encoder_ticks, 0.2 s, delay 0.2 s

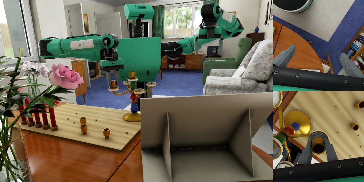R joints 100 33 -88 114 101 -93 -135, 491 -91 217, 0 0 -100, 58 -81 0, 30. L joints 11 108 17 126 122 -101 41, 352 406 344, 0 0 -100, 0 100 0, 110. Torso joints 475. Base. Camera 1427 134 427, -96 -11 -26, -10 99 -5
3186,2426,1047,3341,3193,985,517,30,2175,3280,2246,3486,3438,900,2510,110,475,0,0,2048

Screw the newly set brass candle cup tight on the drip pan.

3213,2429,1016,3344,3208,1016,1019,17,2176,3279,2245,3487,3437,900,2510,110,475,0,0,2048
